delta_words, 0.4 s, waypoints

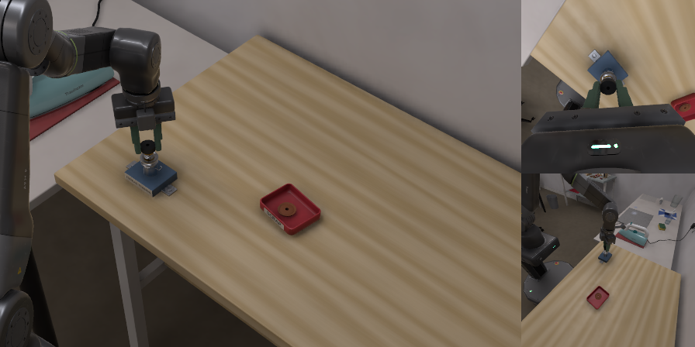R -204 1160 1217, 0 100 0, 97 0 23, 28. Camera 1254, 1 71 70, 100 -1 0

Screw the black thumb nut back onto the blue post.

R right 0 cw 1 open 27
